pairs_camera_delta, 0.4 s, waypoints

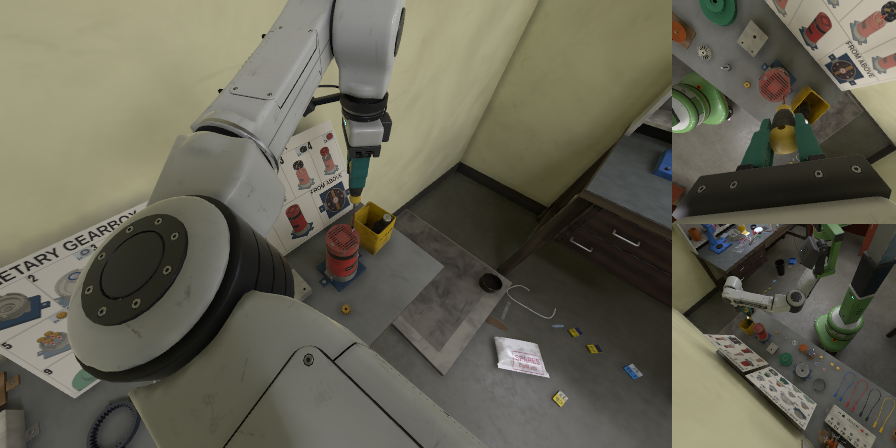R 38 -95 466, -1 61 79, -11 -79 61, 31. Base. Head -6 52. Camera 652, 0 -62 -79

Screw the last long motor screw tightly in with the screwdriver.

position x=+2 y=+2 z=+3 rotation rx=-0.5 ry=+35.3 rz=+44.3 grip=-9 | base forward=+0 left=+0 turn_left=+0.0
